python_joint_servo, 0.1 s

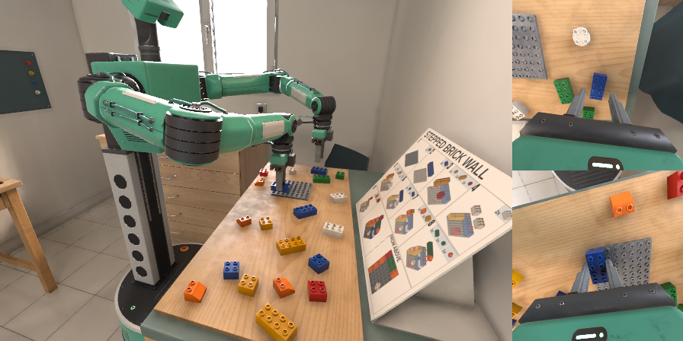R joints 84 25 -95 102 -98 84 -100, 542 -45 46, 0 0 -100, 4 100 0, 31. L joints 95 35 -105 88 94 -78 43, 654 187 80, 1 0 -100, 16 99 0, 44. Torso joints 632. Base. Camera 690 -795 406, -28 89 -37, 96 30 -1
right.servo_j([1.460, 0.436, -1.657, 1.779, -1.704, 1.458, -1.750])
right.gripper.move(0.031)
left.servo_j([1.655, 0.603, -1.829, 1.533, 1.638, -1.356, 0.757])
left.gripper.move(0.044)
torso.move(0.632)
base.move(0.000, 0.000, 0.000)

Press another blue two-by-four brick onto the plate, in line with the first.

right.servo_j([1.453, 0.435, -1.662, 1.773, -1.712, 1.450, -1.753])
right.gripper.move(0.000)
